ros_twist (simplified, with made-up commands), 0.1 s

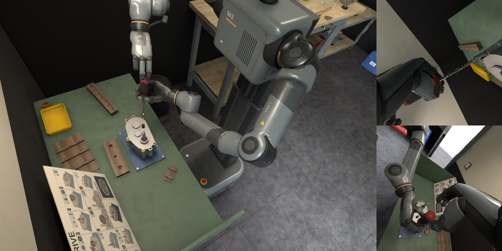R 441 -119 1214, 10 3 -99, 38 92 7, 51, tips 17 13 124, 27 81 125, 6 81 124, -13 40 67. L 473 -121 1085, 96 -25 -10, 26 96 7, 0, tips 16 -41 121, 24 -54 123, 6 -51 122, -14 -58 120. Base. Camera 685 491 1807, -36 -45 -82, -85 51 10

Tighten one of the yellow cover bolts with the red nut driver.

right_twist: {linear: {x: -0.029, y: 0.063, z: -0.014}, angular: {x: -0.06, y: -0.05, z: 0.10}}
right_gripper: {position: 0.052}
right_thumb: {thumb_x: 0.000, thumb_y: 0.000, thumb_z: 0.000}
right_index: {index_x: 0.000, index_y: 0.000, index_z: 0.000}
right_middle: {middle_x: 0.000, middle_y: 0.000, middle_z: 0.000}
right_ring: {ring_x: 0.000, ring_y: 0.000, ring_z: 0.000}
left_twist: {linear: {x: 0.000, y: 0.000, z: 0.000}, angular: {x: 0.00, y: 0.00, z: 0.00}}
left_gripper: {position: 0.000}
left_thumb: {thumb_x: 0.000, thumb_y: 0.000, thumb_z: 0.000}
left_index: {index_x: 0.000, index_y: 0.000, index_z: 0.000}
left_middle: {middle_x: 0.000, middle_y: 0.000, middle_z: 0.000}
left_ring: {ring_x: 0.000, ring_y: 0.000, ring_z: 0.000}
cmd_vel: {linear: {x: 0.000, y: 0.000}, angular: {z: 0.00}}
